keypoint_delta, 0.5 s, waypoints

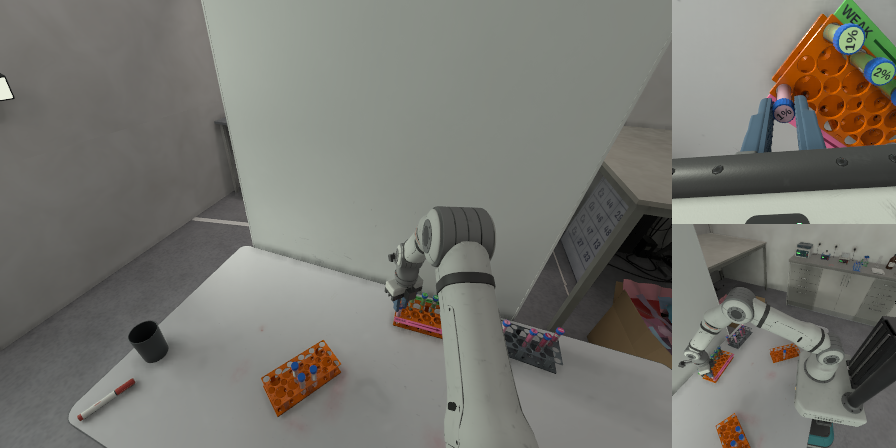R 214 776 632, 0 100 1, 91 0 41, 19. Base. Camera 872, 0 57 82, 100 0 0

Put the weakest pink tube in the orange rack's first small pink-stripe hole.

R500501500484500493515500507
